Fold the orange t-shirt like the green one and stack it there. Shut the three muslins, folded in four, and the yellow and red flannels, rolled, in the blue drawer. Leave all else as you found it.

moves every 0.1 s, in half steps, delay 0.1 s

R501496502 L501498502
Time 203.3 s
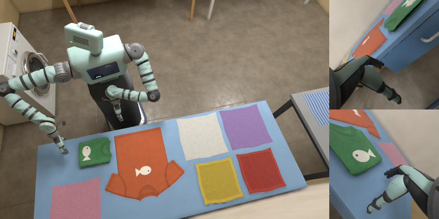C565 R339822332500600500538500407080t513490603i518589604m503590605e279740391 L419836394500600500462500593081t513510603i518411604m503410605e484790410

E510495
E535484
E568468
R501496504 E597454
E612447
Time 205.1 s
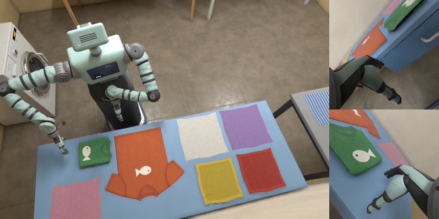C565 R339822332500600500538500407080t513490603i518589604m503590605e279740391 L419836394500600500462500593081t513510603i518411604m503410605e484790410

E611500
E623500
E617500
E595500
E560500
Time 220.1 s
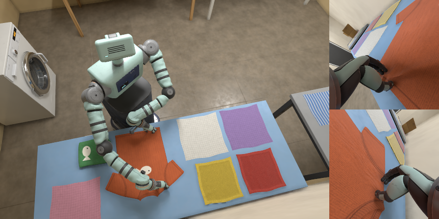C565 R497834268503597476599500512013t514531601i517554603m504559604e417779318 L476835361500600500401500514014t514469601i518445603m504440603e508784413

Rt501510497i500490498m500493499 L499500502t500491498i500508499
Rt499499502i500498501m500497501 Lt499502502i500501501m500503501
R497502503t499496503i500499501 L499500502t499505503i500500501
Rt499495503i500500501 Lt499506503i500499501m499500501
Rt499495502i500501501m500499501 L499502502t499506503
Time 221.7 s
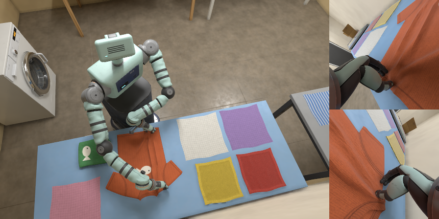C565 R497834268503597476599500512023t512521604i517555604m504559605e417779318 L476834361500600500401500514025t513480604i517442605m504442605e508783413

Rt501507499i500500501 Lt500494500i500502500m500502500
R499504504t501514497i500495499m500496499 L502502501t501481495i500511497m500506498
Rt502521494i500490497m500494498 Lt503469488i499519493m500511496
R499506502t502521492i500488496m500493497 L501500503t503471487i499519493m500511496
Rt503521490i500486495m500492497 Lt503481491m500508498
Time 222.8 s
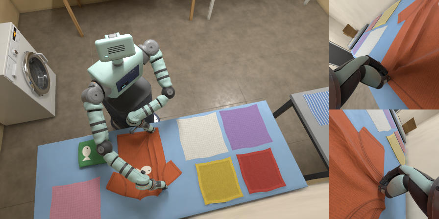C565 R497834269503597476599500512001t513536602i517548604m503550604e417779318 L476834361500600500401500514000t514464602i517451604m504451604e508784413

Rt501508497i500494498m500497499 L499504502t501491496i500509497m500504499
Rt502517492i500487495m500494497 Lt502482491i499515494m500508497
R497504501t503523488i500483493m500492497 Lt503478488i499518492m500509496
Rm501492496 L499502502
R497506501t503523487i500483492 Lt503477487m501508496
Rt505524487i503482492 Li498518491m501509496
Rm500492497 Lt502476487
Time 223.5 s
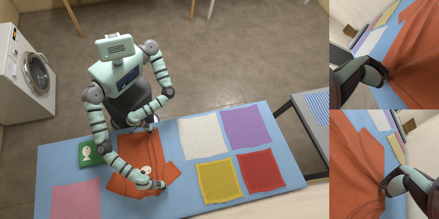C565 R497834268503597476599500512000t513536602i516548604m504549604e417779318 L476834361500600500401500514000t515464602i519452604m504452604e508784413

hold
Ri500481491m500491496
R499506504t503525486 L502504501i496518492
R499504504
hold
Lt502475486i496518491m500510496
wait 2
Lt502474486i497519491
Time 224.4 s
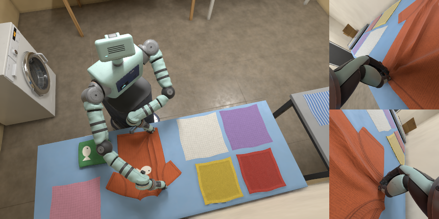C565 R497834268503597476599500512000t513536602i516548604m504549604e417779318 L476834361500600500401500514000t515464602i519453604m505453604e508784413

R497498501 L499498502500502500500
R497488501499502502500 L499488502500504500500
R495474502499504502500 L499472502499506497500i499520490m499510495
R491456501498504499500 L497456503499508496500t503474485
R489446502498506499500 L497448503499510496500
R487444502500506500500 L499448504498510495500
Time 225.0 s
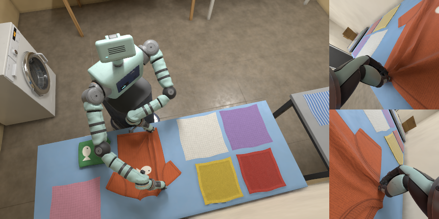C565 R496828268502597475600500509000t513537602i516548604m504549604e412776315 L476828361502600500402502520000t513464603i517453605m503454604e511776410

R487448502500506500500 L499448504498510493500
R489450500500506500500 L499450502500510494500
R487448500501506498500 L499450502498510493500i499521490
R487448502501506498500 L501450503498510493500
R484448503501506498500 L502450505498508493500
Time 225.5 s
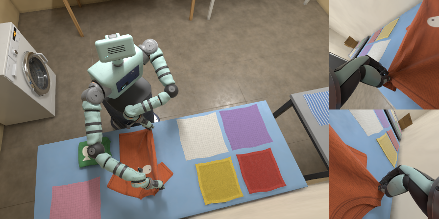C565 R492814267501597475600500503000t513537602i516548604m504549604e406770313 L476814361508600497405509529000t514464603i518453605m503454604e513763406

R482448502501506496500 L504450506497508490500t503473485
R482450502502506494500 L506450506497510490500m501509496
R482452504502506494500 L506452506497510490500m501509496
R482452504502506494500 L508452507495508490500
R480450503502506494500 L510452508495508490500i497521489
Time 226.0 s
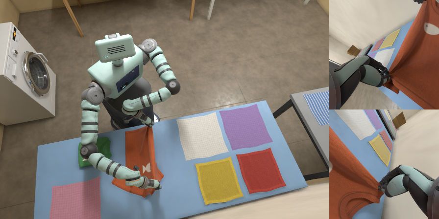C565 R488801267504597477600495497000t513537602i516548604m504549604e398764311 L477801361516598493409518537000t514463603i519453605m503456604e515750405

R482456504502506494500 L508458507495508490500t503473484m501509495
R486466503501504496500 L506466506497506490500
R490476503501502498500 L505478504
R497488503501502498500 L503490503499502497500
hold
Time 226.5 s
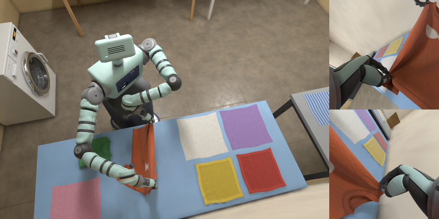C565 R484793267507597478599492493000t513537602i516548604m504549604e394761310 L480793362523597489413525541000t514463603i518453605m502457604e516742405

L499498504500500500500
L499498504
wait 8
R499494504 L501496503
R495486502501502498500 L505486504498502499500
R490474503502506494500 L511474506497504497500
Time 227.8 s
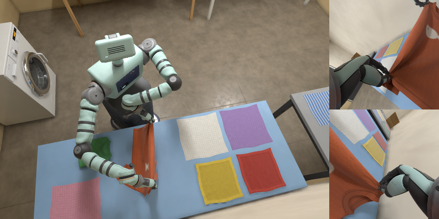C565 R484793268507597478599491492000t513537602i516548604m504549604e393761310 L480792362523597489413526542000t514463603i518454605m502457604e516741405

R483460505503508492500 L519462507496506494500
R479450505503510491500 L525454507496508492500
R481448506502512488500 L530450506495508492500
R482448508502512488500 L531450507495508492500
R482448508502512488500 L532450505496508492500i498521489
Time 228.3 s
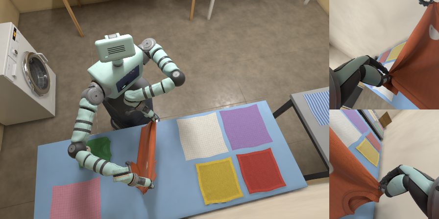C565 R479782268514597480597483483000t513537602i516548604m504549604e385755311 L486782363528595483418533546000t514463603i518454605m502457604e522732410

R482450508504512489500 L533452503496508492500
R485452512504512489500 L535452504496506492500
R486452514502512490500 L536454507496506492500
R488454515500512489500 L536454507496506494500
R493454514500512489500 L538456505496508494500
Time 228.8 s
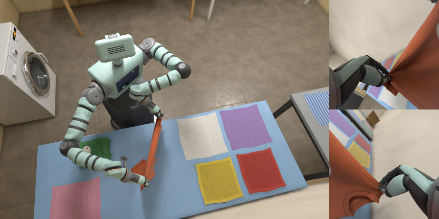C565 R475769270522596480592473471000t513537602i516548604m504549604e378749312 L496769363533592478424539551000t514463603i517454605m502457604e530726418

R495456515502512490500 L538458505496508494500
R496458518502512490500 L541458504496506494500
R495458519500512489500 L542460502496506494500
R494458521500512489500 L542460502496506494500
R496458524500512489500 L542460502497506497500
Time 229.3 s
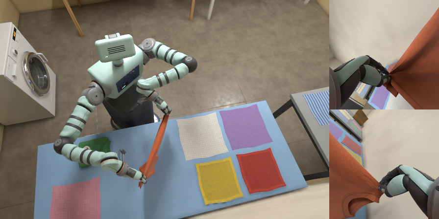C565 R474758274529593477585464461000t513537602i516548604m504549604e373744314 L507758363536589473429545555000t514463603i517454605m502457604e539727429

R496460524499512491500 L544462503497506497500e527530531
R496462524499512491500e494480504 L544464501496506494500
R497462525499512491500e490478505 L546466502496504494500
R497464526499510491500e497484503 L546466502497504497500i499521489
R498468529499510491500 L545466499497506497500
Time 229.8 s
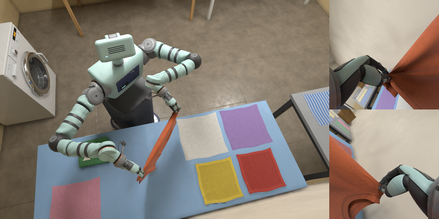C565 R474748280534590473576457452000t513537602i516548604m504549604e370738315 L520748363537587468434549557000t514463603i517454605m502457604e546733438

R498466529497512490500 L548466498497506497500
R500466530496512492500 L549468501497504497500e515550518
R502468530496510492500 L549470499495504496500e509550512
R504472531496510492500 L548472498e507548509
R501476526498510493500 L539478499499502497500e504536506
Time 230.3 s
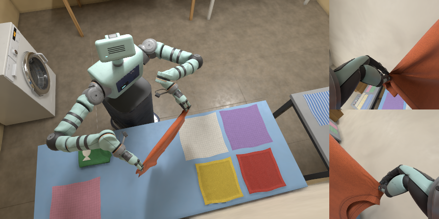C565 R474740287538586467567449445000t513537602i516548604m504549604e371736316 L533740361538586464438552559000t514463603i517454605m502457604e549744442

R501482520499506496500 L527484501499502497500e501526503
R500490513 L512488502
L503496503498500499500
hold
R499496502
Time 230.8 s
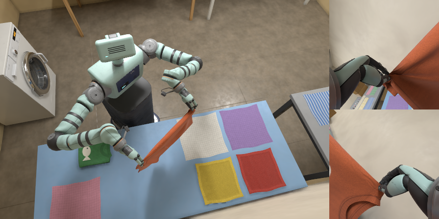C565 R474737290539585465563448443000t513537602i516548604m504549604e371735315 L538737361538585463439553559000t514463603i517454605m502457604e549747443

hold
hold
hold
L499496504
hold
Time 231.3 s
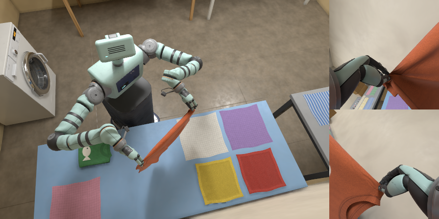C565 R474737290539585465563448443000t513537602i516548604m504549604e371736315 L538738361538585463439553559000t514463603i517454605m502457604e549747443

hold
hold
hold
hold
hold
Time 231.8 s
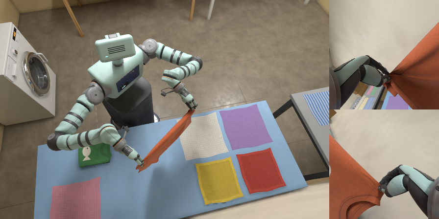C565 R474737290539585465563448443000t513537602i516548604m504549604e371736315 L538737361538585463439553559000t514463603i517454605m502457604e549747443

hold
R499496504
hold
B500502494
B501505483
B501508470
B502511457
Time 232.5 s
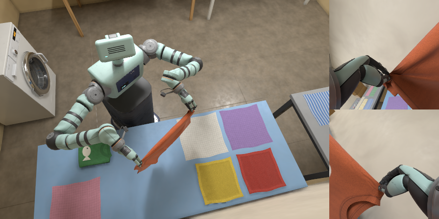C565 R470737289538585464561448441000t513537602i516548604m504549604e367736320 L536737358537585462441553561000t513463603i517454605m502457604e551747438

B503514446
R499496504498502499500 B503516438
B503518432
R499496504500500500500 B504519427
R502496504 B504519425
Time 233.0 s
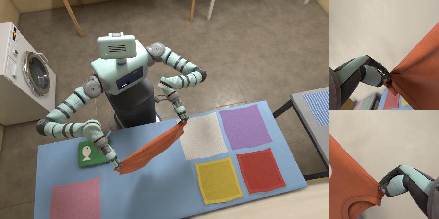C565 R442737289528585455546447428000t513537602i516548604m504549604e347735343 L522737340527585455456553573000t513463603i517454605m502457604e554747413

B504519427
B503518431
B503516436
B503514444
B502512454
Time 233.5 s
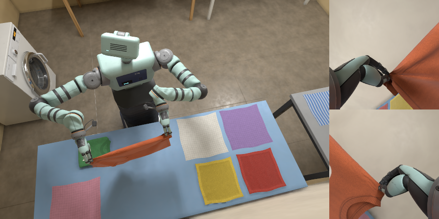C565 R410737295516585450525447419000t513537602i516548604m504549604e333736371 L501737324514585449477553582000t513463603i517454605m502457604e551747387

B501509466
B501506478
hold
hold
hold
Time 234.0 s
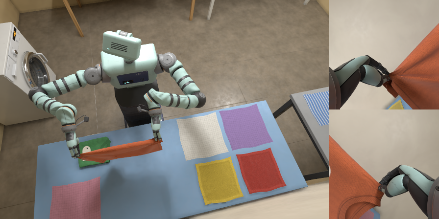C565 R400737300511585448518447417000t513537602i516548604m504549604e331736380 L493737320510585448485553584000t513463603i517454605m502457604e549747380

hold
hold
hold
hold
hold
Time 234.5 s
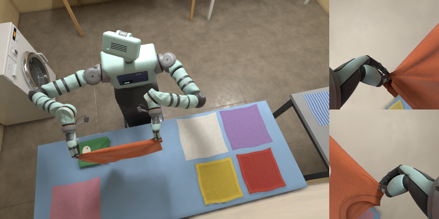C565 R400737300511585448518447417000t513537602i516548604m504549604e331736380 L493737320510585448485553584000t513463603i517454605m502457604e549747380

E510499
E535496
E566493
E589490
E593490
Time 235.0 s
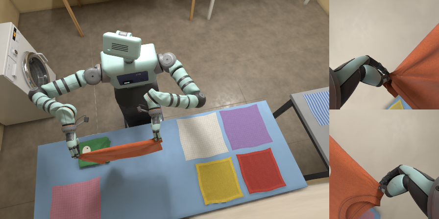C565 R400737299511585448518447417000t513537602i516548604m504549604e331736380 L493737320510585448485553584000t513463603i517454605m502457604e549747380

E575492
hold
hold
hold
hold
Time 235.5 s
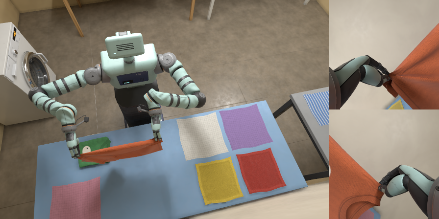C565 R400737299511585448518447417000t513537602i516548604m504549604e331736380 L493737320510585448485553584000t513463603i517454605m502457604e549747380

hold
hold
hold
R513496497 L513496497500498502500
R527494487502500500500 L525494487500494502500
R540494476504500501500 L540494478498490502500
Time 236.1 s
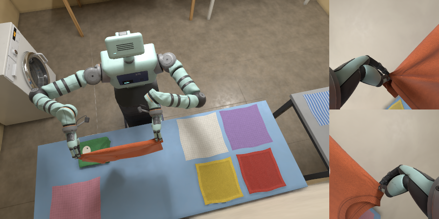C565 R402737298511585449518448417000t513537602i516548604m504549604e333737376 L495737318510585448482553583000t513463603i517454605m502457604e550747380

R550492468 L549494472497488503500
R554492467502500500500 L554494467497488503500
R552494466504500501500 L552494466497488503500
R548494465 L550494466497490503500
R549494463502498502500 L546494465495490503500
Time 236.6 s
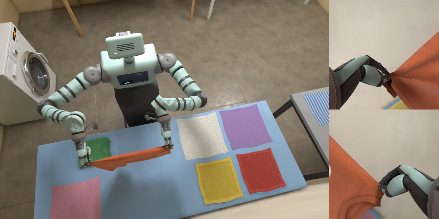C565 R416736288511587452518451415000t513537602i516548604m504549604e347741360 L509736308513585448472553580000t513463603i517454605m502457604e552751382

R547494461 L545494463495488503500
R545494461500500500500 L545496461497488503500
R544496458 L543496460497490503500
R542496456500500500500 L542496458496490501500
R540496456 L540496456496490501500
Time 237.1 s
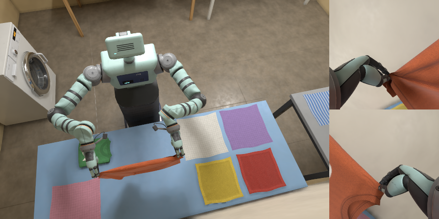C565 R429736276510588454519453414000t513537602i516548604m504549604e363742351 L521736296516584448462554575000t513463603i517454605m502457604e550753381

R538496455500500500500 L538496455495490503500
R535500452 L534498454497490503500
R531502449 L533502452498492502500
R529504449 L531506451496492501500
R529510451 L529510451495492503500
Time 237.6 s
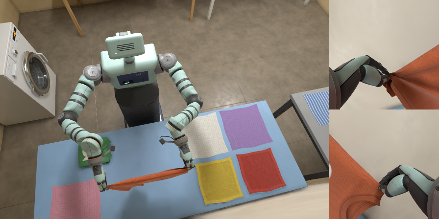C565 R439737261510589455520454413000t513537602i516548604m504549604e378741345 L531737282518583447455554571000t513463603i517454605m502457604e544753377

R527514451 L529512451496492501500
R524518454 L526516455496494501500e457506481
R517528469 L519528469498496502500e466518488
R509538488 L509540488498496502500
R499542514 L499542514
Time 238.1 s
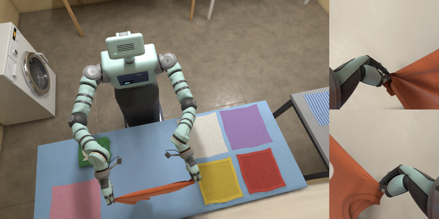C565 R445745251510589455520454414000t513537602i516548604m504549604e389742344 L537745271519583447450555567000t513463603i517454605m502457604e537756374

R492542535 L492540537
R488540546 L489540549
R487540548 L489542549
R488542546e459530510 L492542547
R488544545e461526512 L490542545502502498500
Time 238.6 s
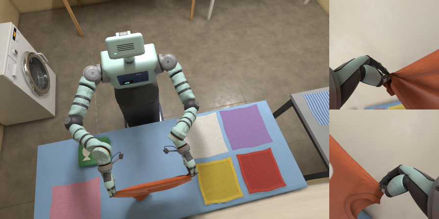C565 R442757262510588454519453414000t513537602i516548604m504549604e377752346 L535757282519582446450556566000t513463603i517454605m502457603e544770381

R488542545 L490542545502504498500
R490540547 L490540547502504498500
R490542547 L490542547502504498500
R488540546 L490542547502506498500
R488540546 L490542547502506500500
